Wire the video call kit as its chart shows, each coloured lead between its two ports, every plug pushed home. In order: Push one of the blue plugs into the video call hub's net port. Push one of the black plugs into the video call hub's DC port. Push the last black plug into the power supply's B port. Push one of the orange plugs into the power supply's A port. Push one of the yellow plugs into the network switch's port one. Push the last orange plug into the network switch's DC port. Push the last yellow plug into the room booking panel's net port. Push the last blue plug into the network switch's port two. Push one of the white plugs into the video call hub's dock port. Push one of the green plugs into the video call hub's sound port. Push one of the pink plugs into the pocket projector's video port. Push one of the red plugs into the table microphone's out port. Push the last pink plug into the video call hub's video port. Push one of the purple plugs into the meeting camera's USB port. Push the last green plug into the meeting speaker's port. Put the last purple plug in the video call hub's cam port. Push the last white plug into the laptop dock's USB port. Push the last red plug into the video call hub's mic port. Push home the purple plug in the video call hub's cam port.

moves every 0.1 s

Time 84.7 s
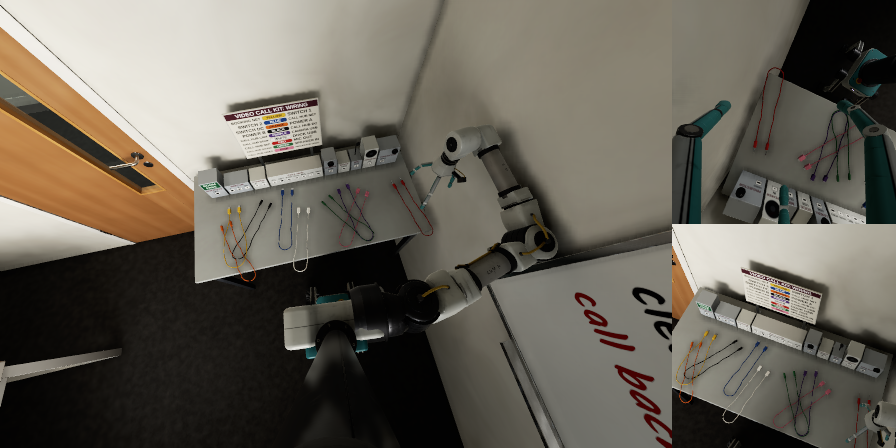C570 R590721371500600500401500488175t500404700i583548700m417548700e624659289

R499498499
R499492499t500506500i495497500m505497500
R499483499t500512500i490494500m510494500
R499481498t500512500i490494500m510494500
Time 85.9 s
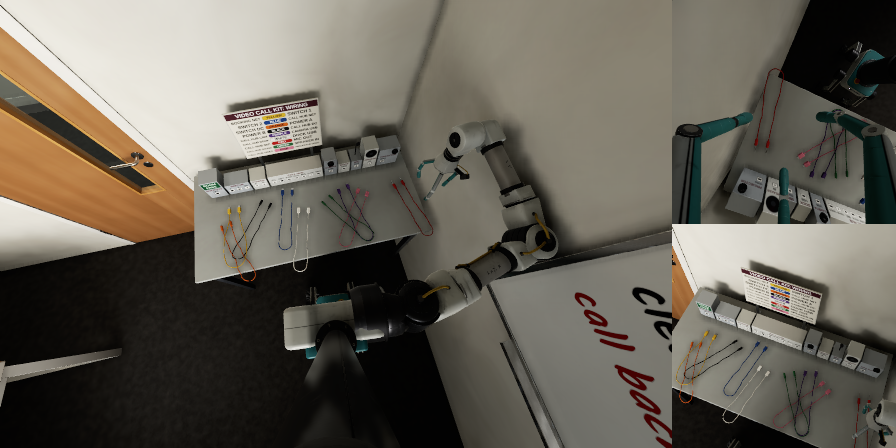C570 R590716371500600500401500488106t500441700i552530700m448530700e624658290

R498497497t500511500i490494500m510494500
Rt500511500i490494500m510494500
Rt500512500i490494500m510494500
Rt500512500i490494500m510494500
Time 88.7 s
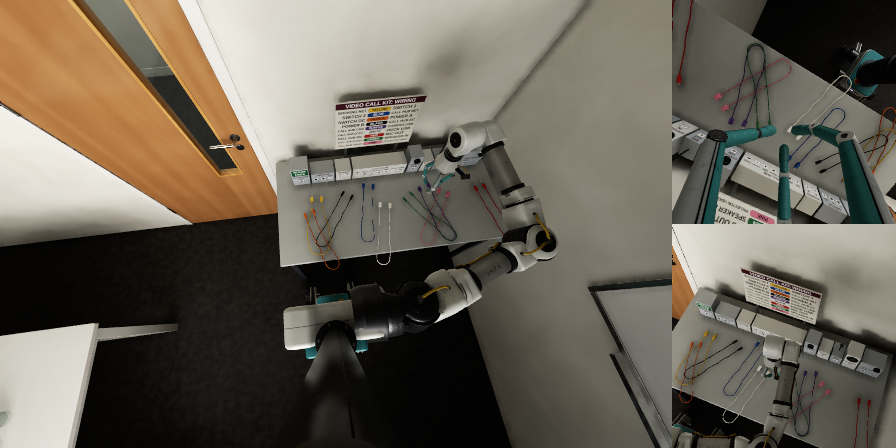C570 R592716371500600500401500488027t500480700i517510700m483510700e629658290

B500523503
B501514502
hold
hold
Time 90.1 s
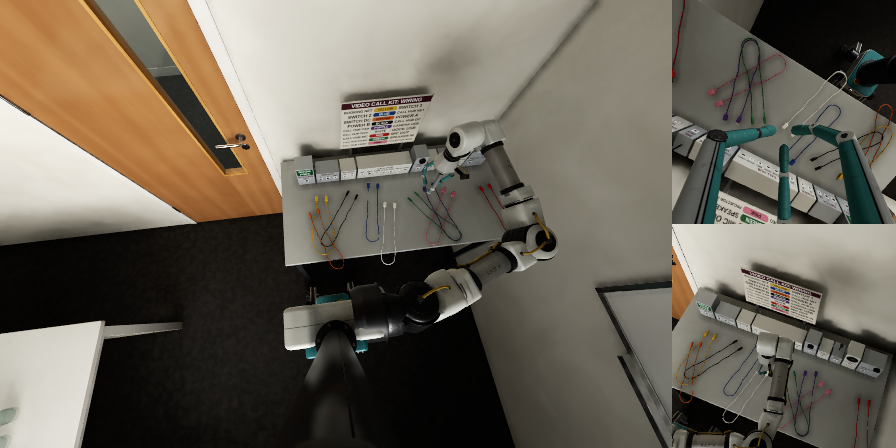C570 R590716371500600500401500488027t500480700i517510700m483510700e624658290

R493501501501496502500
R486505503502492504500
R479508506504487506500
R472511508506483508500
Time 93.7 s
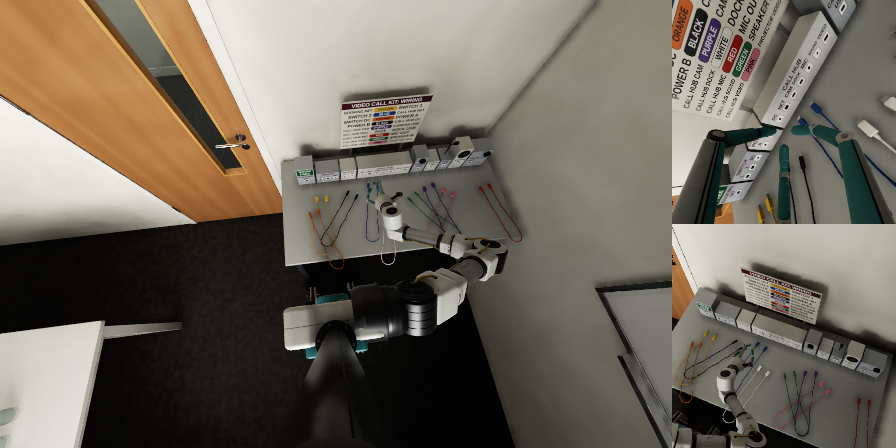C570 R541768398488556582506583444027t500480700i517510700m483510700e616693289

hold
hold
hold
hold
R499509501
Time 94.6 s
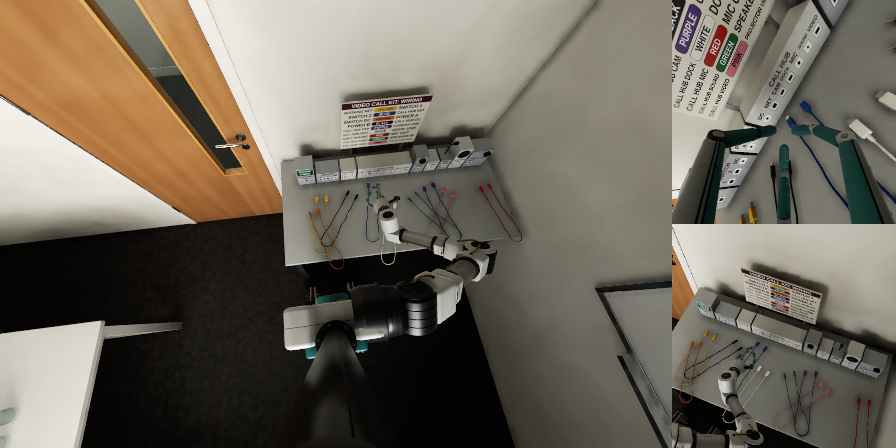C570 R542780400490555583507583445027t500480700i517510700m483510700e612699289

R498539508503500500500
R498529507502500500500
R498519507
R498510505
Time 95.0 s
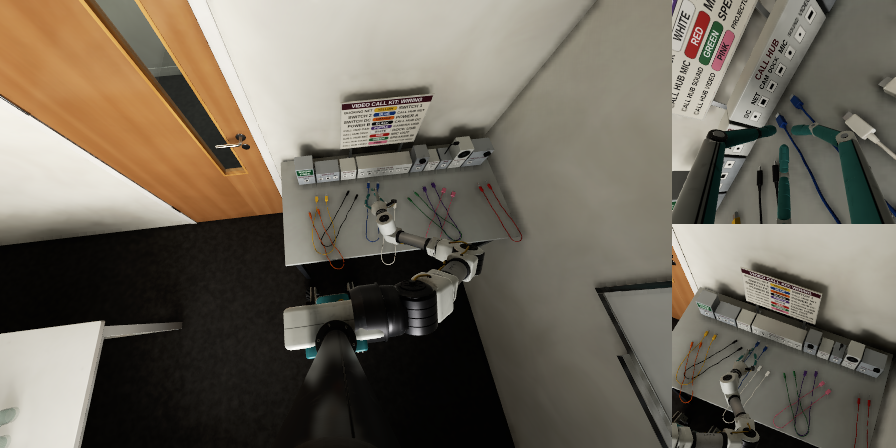C570 R542790403490553584507585447027t500480700i517510700m483510700e607707290

hold
hold
hold
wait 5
R496500510500504500500
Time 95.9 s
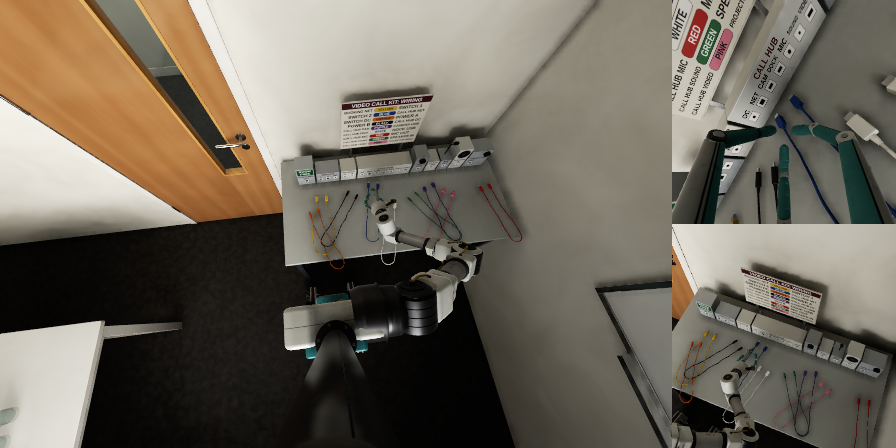C570 R542791404490553584506585447027t500480700i517510700m483510700e606708290

R493501521500508500500
R489503531501512500500
R489506534500513500500
R490509531500510500500
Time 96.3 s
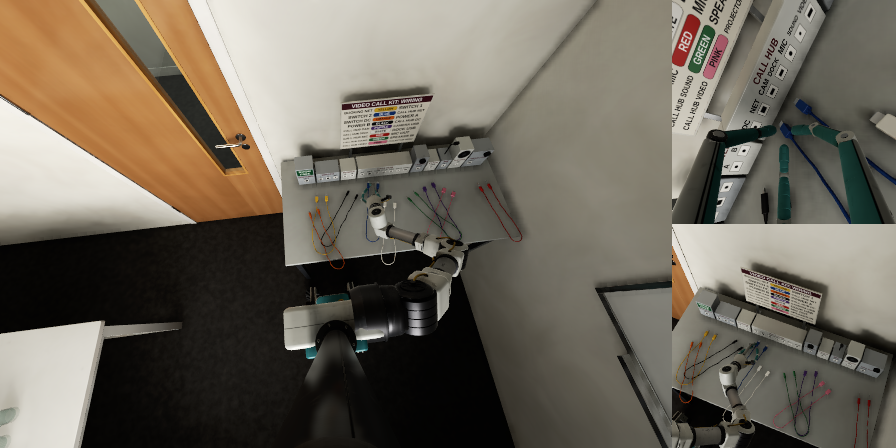C570 R539793414501553585499585447027t500480700i517510700m483510700e598713295

R493512525
R496514516
R499512509
R499507503
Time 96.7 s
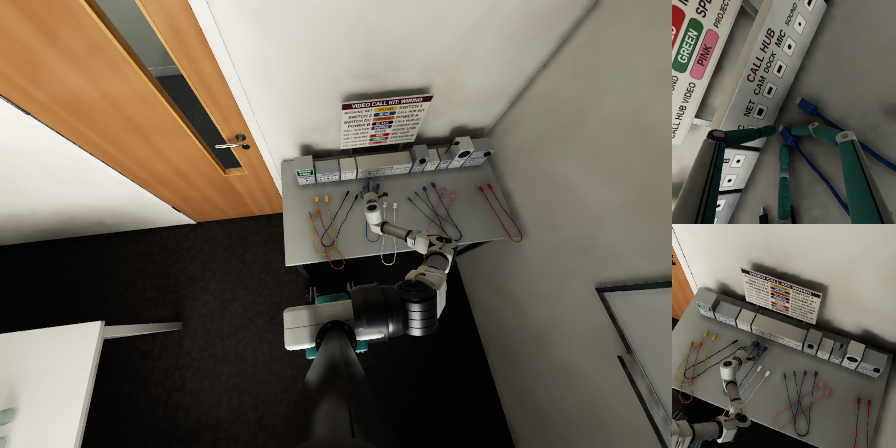C570 R539798420503553585498585447027t500480700i517510700m483510700e590717299

hold
R499500499
hold
Rm499501500
Ri500502500
R499500500t500506500i495498500m505498500
R499501500t500510500
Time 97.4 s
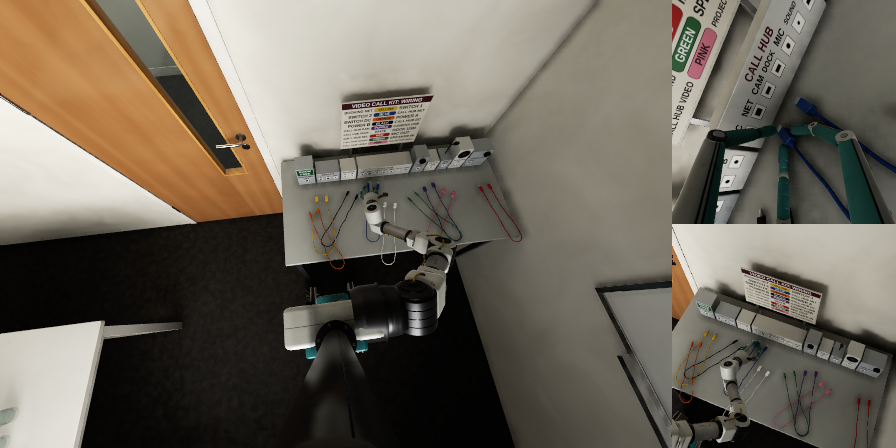C570 R539798420503553585498585447026t500480700i517509699m483509699e590718299

R499501500t500505500
Rt500505500i499501500m501501500
Rt500503499i493498498m507498498
Rt500510496i485493494m515493494
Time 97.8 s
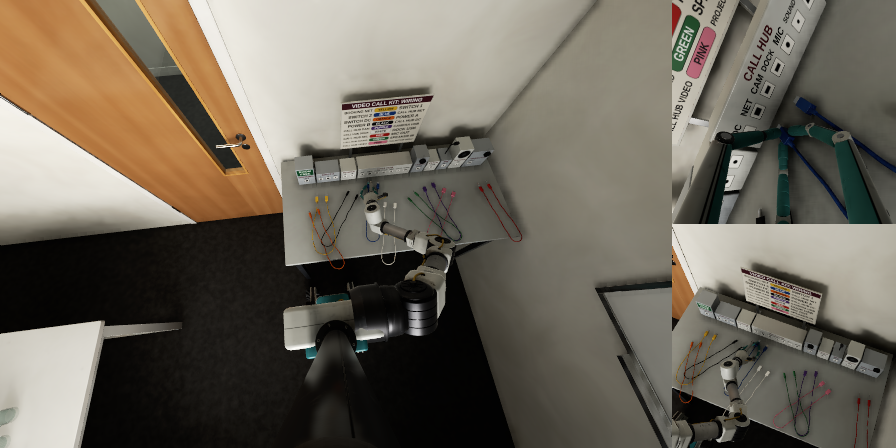C570 R539799420503553585498585447014t500490699i513506700m487506699e589718299

Rt500515493i477489490m523488490
Rt500512494
Rt500512495i476490490m523490490
Rm524490490
Rt500510496
Ri476490489
R499497499t500512496i473488488m527488488
R499493499t500514494i470487486m529487486
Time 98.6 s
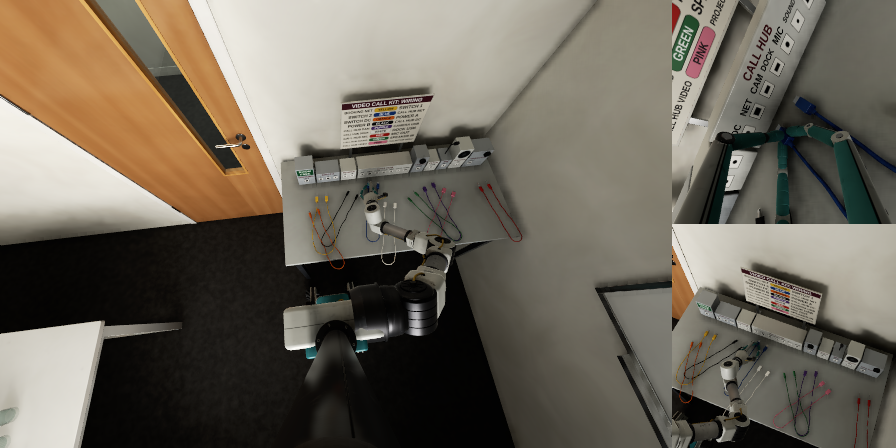C570 R539799420503553585498585447007t500494696i512504698m489504699e589718299

R499487499m530487486
R499481499
R500478500500499500500t500513495
R505481503501494500500i469487486
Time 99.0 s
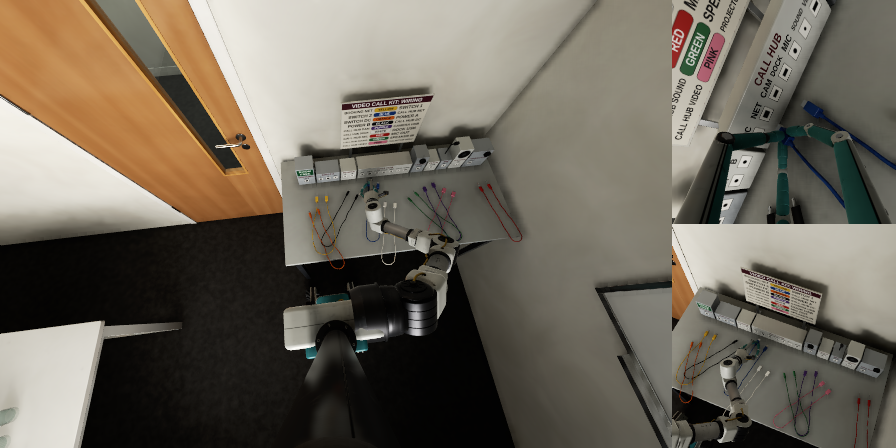C570 R539793420503553585498585447007t500495696i512504698m489504698e592716299

R510485507501488499500i469487485m531487485
R512492510500486500500
R510495511500488500500
R505498508500492500500
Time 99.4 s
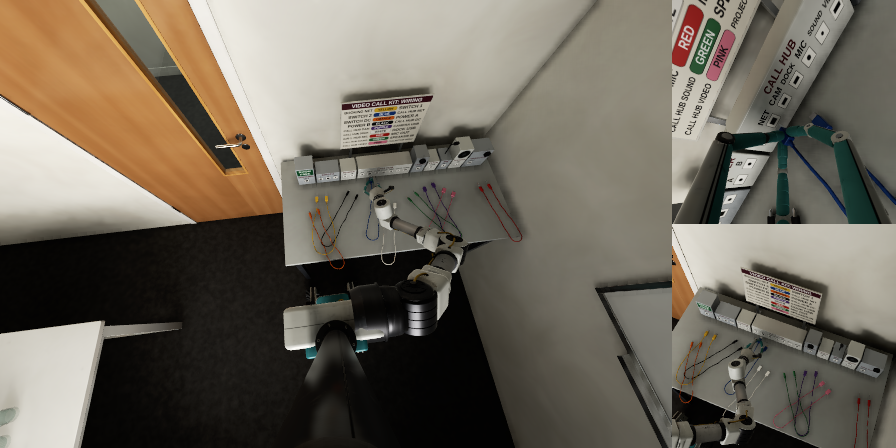C570 R541791424491553584506585448007t500495696i512504698m489504698e597711299

hold
Ri469488485m531488485
hold
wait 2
Ri468489485m532488485
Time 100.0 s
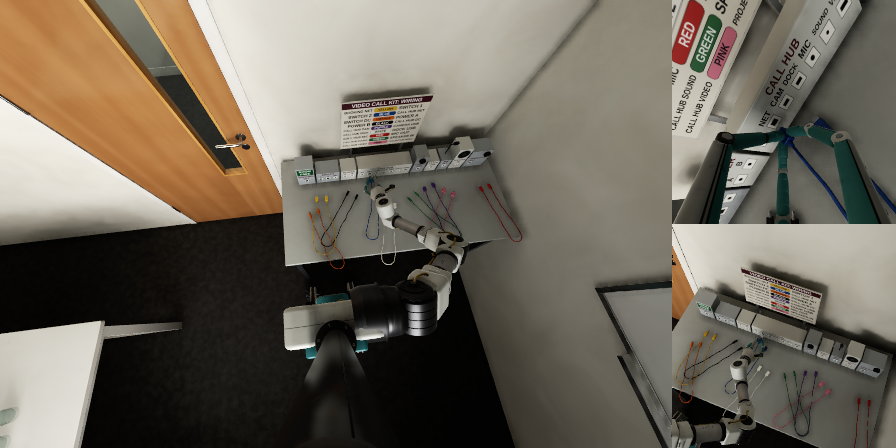C570 R542791424489553584507585448007t500495696i512504698m489504698e597711299

hold
hold
R499497502500499500500
R499497505t500512496m533489485
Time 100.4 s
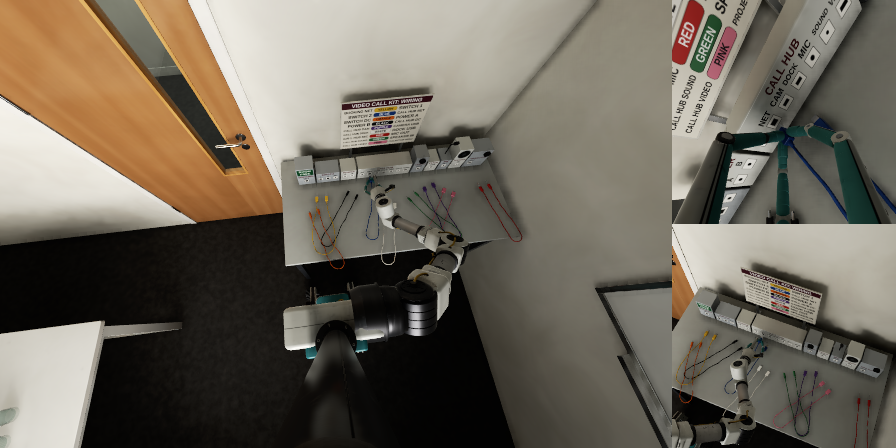C570 R542791424489553584507585448007t500495696i511504698m489504698e597711299

R499497507
R498498507500499500500
R497497507t500511496i468490486m532490485
R498497507
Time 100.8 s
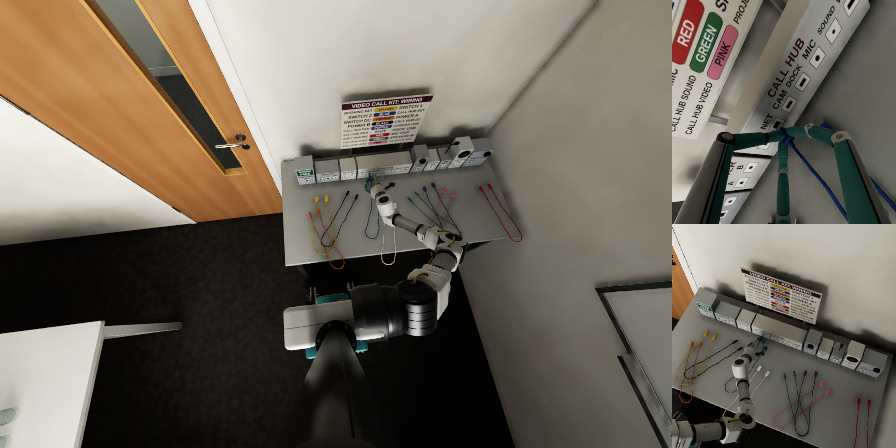C570 R541791427488553584508585448007t500495696i512504698m489505698e596711301

R498498508t500510496i469491486m531491486
R498498507
R498498505
Rt500509497i470491487m530490486
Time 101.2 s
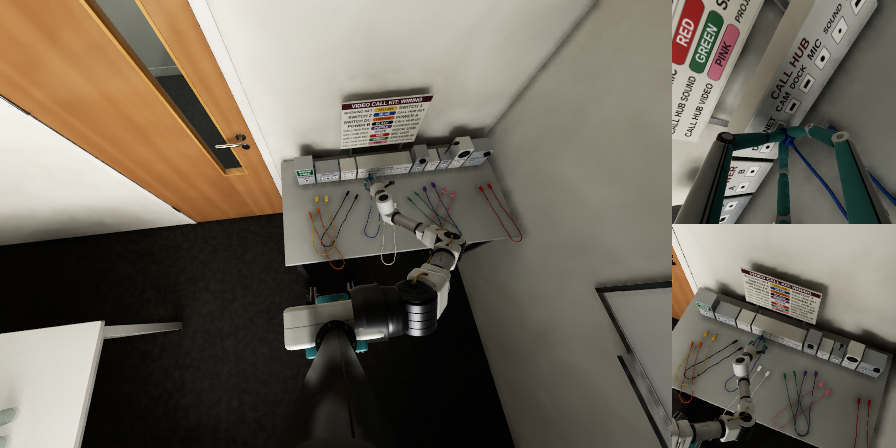C570 R541790429488553584508585448007t500495696i512505698m489505698e595711302

hold
Ri469490486m531490486
Rt500508497
hold
R499498502
R499498504t500507498
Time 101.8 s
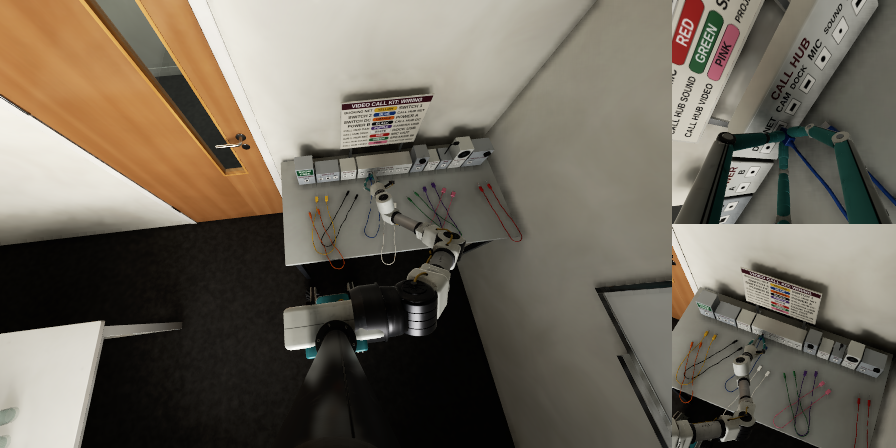C570 R541790430488553584508585448007t500496696i511505698m489506698e594711303

R499499505
R499499506
R499498505i469491487
Rt500506498i470491487m531491486
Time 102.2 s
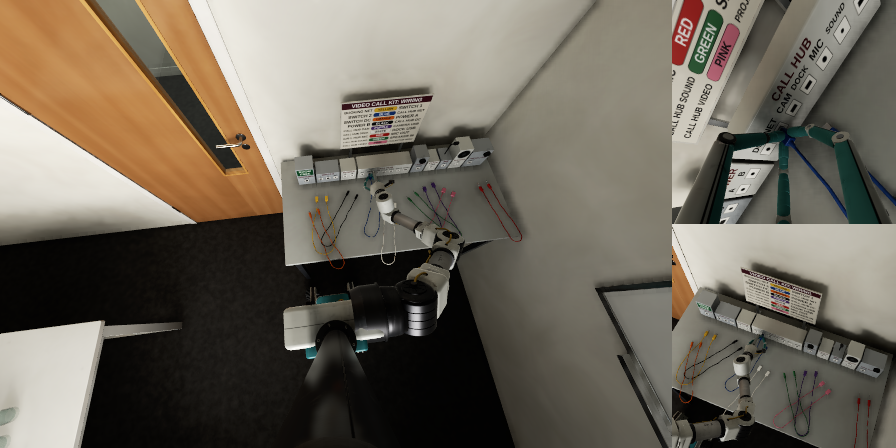C569 R541791431488553584508585448007t500496696i511506698m489506698e594711303

Rm530491486
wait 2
R498498505i469490486m531490486
Rt500506498i468490486m532490486
hold
R498498505500500500500i468489485m532489485
hold
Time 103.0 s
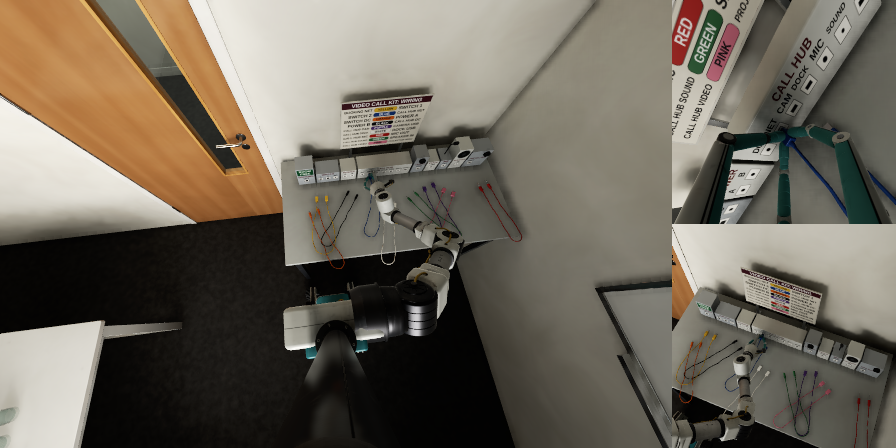C569 R541791432488553584508585447007t500496696i511506698m489506698e593711304

Ri467489485m533489485
Rt500506498
Ri466488484m534488484
R498499503t500503499i482494493m518494493
R499498501t500499500i500500501m500500501
R499498500i501500500m499500500
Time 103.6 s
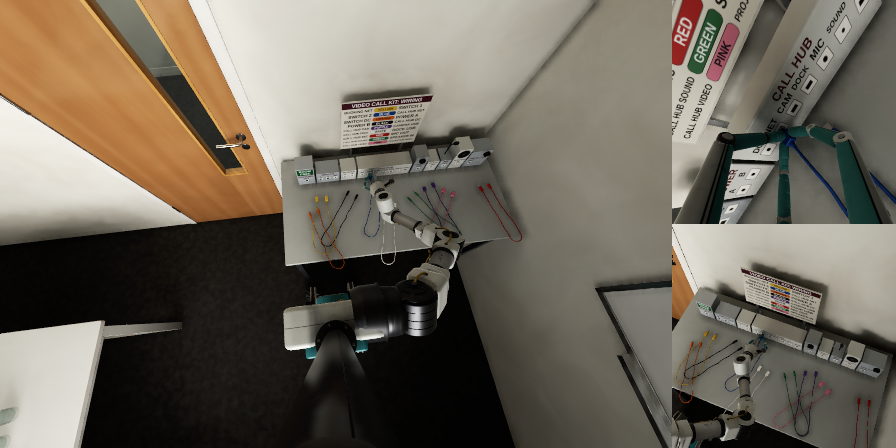C570 R541790431488553584508585447009t500495696i513507699m488507699e594711304

Rt500498500i501501500m499501500
Rt500497500i501501499m499501499
R499499499t500497501i501501500m498501500
R499500497503500500500t500497500i502502500m498502500
